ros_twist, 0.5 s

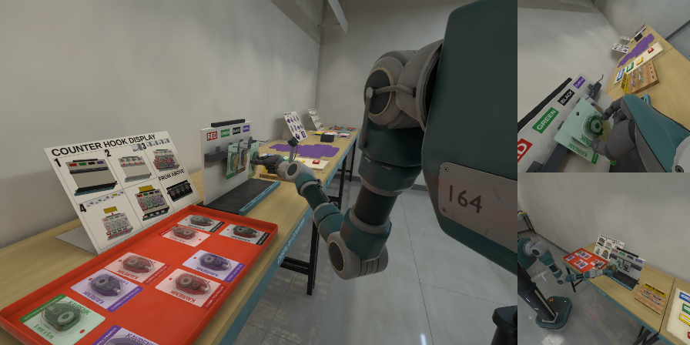R 170 -778 168, 83 -55 -8, -55 -83 0, 23, tips 16 21 124, 16 73 125, 6 45 63, -10 43 56, -22 42 51. Base. Camera 327 156 400, -17 -94 -28, -99 17 2

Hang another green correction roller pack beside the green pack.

twist: {linear: {x: 0.004, y: -0.002, z: 0.000}, angular: {x: 0.00, y: -0.01, z: -0.01}}
gripper: {position: 0.008}
thumb: {thumb_x: 0.000, thumb_y: 0.000, thumb_z: 0.000}
index: {index_x: 0.000, index_y: 0.000, index_z: 0.000}
middle: {middle_x: 0.000, middle_y: 0.000, middle_z: 0.000}
ring: {ring_x: 0.000, ring_y: 0.000, ring_z: 0.000}
little: {little_x: 0.000, little_y: 0.000, little_z: 0.000}
cmd_vel: {linear: {x: 0.000, y: 0.000}, angular: {z: 0.000}}
